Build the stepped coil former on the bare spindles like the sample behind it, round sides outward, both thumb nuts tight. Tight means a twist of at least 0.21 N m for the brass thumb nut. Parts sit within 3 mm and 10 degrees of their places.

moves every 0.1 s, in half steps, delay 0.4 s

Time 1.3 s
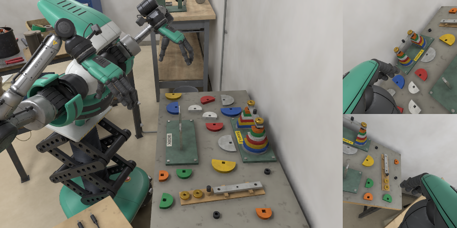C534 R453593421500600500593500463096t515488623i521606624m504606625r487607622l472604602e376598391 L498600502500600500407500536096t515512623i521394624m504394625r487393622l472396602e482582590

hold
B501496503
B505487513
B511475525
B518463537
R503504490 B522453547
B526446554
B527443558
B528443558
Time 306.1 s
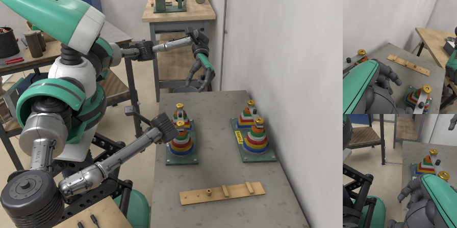C534 R469638423452586513527500596025t515519624i515574626m507544574r490540566l479539559e426601337 L515618479448567448428499570029t515483625i515423625m506456574r490460566l478461559e461615570

done
